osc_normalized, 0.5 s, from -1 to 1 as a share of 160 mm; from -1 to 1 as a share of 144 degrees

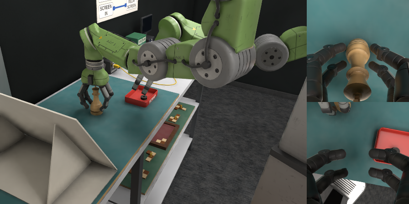R 438 115 922, 29 24 -92, 64 -77 0, 34, tips 18 -25 131, 18 25 131, -18 25 131, -18 -25 130. L 530 249 850, 0 1 -100, -77 -64 -1, 40, tips 18 28 147, 18 -28 147, -18 -28 147, -18 29 147. Base. Camera -225 635 1352, 65 -58 -50, -63 -77 7

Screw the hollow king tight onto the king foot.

[0.000, 0.000, 0.000, 0.000, 0.000, 0.000, 0.46, 0.000, 0.000, 0.000, 0.000, 0.000, 0.000, 0.000, 0.000, 0.000, 0.000, 0.000, 0.000, 0.007, -0.001, -0.001, -0.002, -0.004, 0.414, 0.36, 0.000, 0.000, 0.000, 0.000, 0.000, 0.000, 0.000, 0.000, 0.000, 0.000, 0.000, 0.000, 0.000, 0.000, 0.000]
